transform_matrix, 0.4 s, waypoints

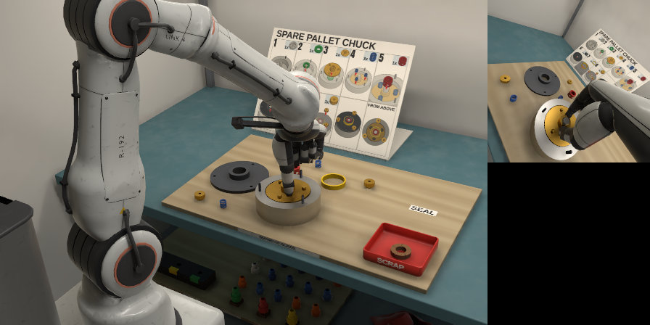R 554 -38 81, -1 0 -100, 90 44 -1, 11, tips 22 44 176, 22 90 178, 10 64 89, -14 61 80, -31 59 72. Base. Camera -450 -595 776, 72 49 -49, 53 -85 -6
matrix: -0.444 0.896 -0.006 0.554 0.896 0.444 -0.001 -0.038 0.002 -0.005 -1.000 0.081; gripper: 0.011; thumb: 0.022 0.044 0.176; index: 0.022 0.090 0.178; middle: 0.010 0.064 0.089; ring: -0.014 0.061 0.080; little: -0.031 0.059 0.072
base: 0.000 0.000 0.000

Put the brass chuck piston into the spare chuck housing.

matrix: -0.444 0.896 -0.005 0.553 0.896 0.444 -0.001 -0.038 0.001 -0.005 -1.000 0.072; gripper: 0.000; thumb: 0.024 0.059 0.172; index: 0.025 0.075 0.173; ring: -0.014 0.061 0.079
